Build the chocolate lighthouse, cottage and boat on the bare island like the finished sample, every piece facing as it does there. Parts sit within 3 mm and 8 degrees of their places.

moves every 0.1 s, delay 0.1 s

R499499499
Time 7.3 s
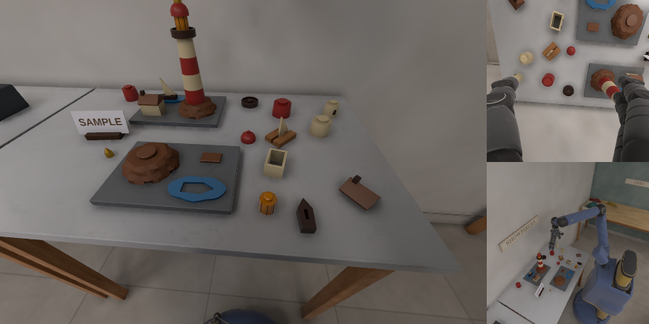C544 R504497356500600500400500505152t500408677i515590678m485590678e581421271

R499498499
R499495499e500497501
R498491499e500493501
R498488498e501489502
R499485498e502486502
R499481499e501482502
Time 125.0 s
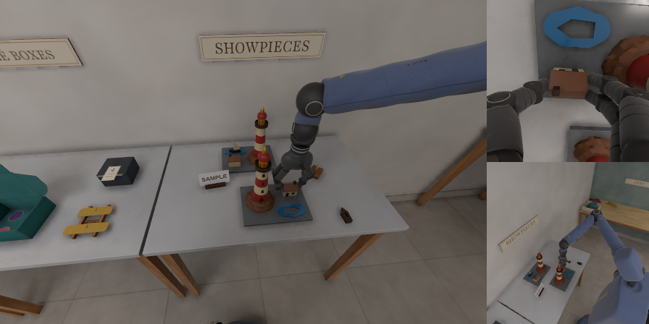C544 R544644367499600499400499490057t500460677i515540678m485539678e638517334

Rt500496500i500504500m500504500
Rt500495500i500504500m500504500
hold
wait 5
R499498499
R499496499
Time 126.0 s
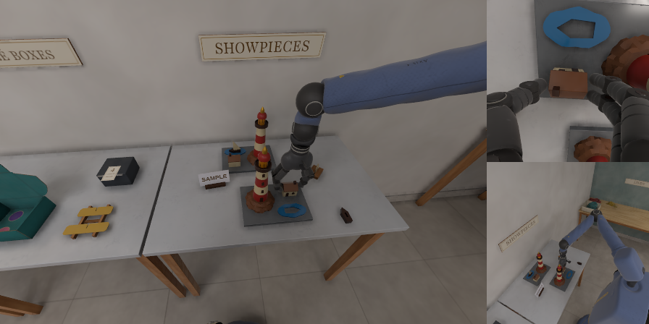C544 R544644367499600499400499490066t500455677i515544678m485543678e638517334

R499485499e500491496
R500475499500499500500e502484492
R502472497500494500500
R506475495500487500500t500505500i500496500m500496500
R508485494500479500500t500512500i500488500m500488500
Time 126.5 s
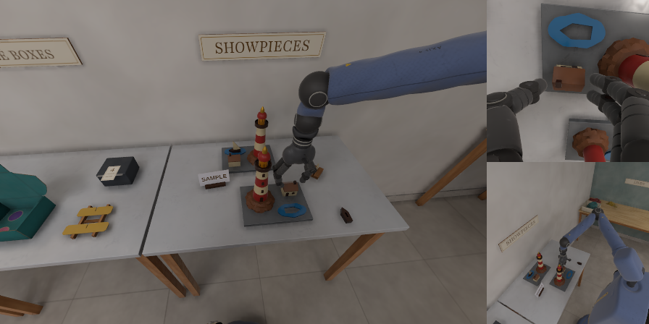C544 R545635366499600499401499484066t500455677i515544678m485543678e641510330

R509494494500472500500t500503499i500498499m500497499
R511499492500469499500t500503500i500498500m500498500e507496492
R512500491500468499500t500501500i500499500m500499500e509496491
R514501490500468500500t500506499i500495500m500496500e513499488
R516502489500468500500t500503500i500497500m500497500e514501487
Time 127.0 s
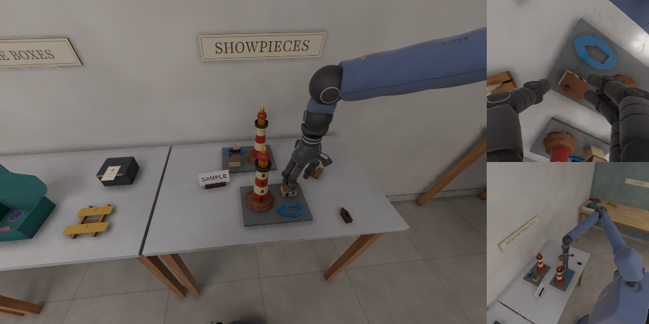C544 R552633363500600499424500435052t500462677i515537678m485537678e645507325

R518503488500468500500t500501500i500499500m500499500e515503486
R519503488500468500500t500503500i500498500m500497500e516504485
R519504487500469500500t500502500i500497500e517505484
R520505486500468500500t500503500i500498500e518506483
R521505487500468500500t500501500i500498500e518507482
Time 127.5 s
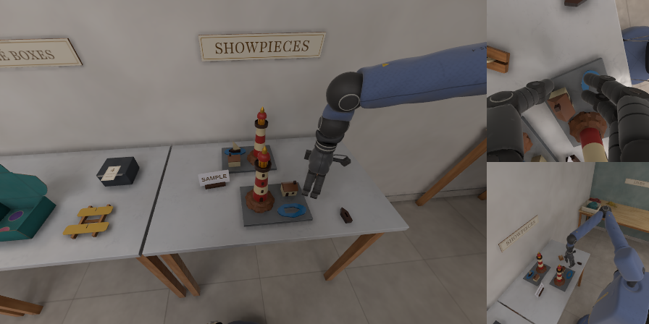C544 R561635357500600499468499405044t500467676i515533678m485533678e652508318

R521506486500468500500e520507480
R521506486500468500500t500499500
R521505487500468499500
R521505487500468499500
R521506486500468500500e519507477
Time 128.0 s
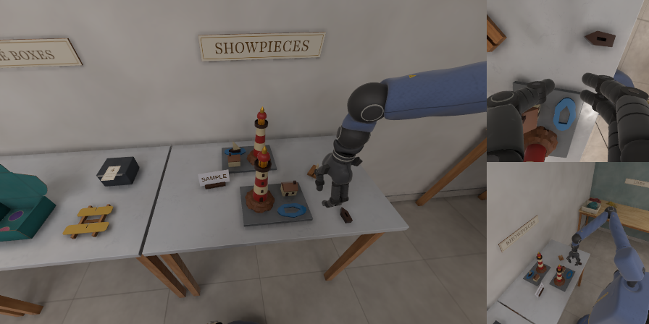C544 R574639350501600500534500406042t500467676i515532678m485532678e664512306

R520506487500468500500
R519505488500468500500
R518506488500468500500
R517506489500468500500e517511478
R516505490500468500500e512507481
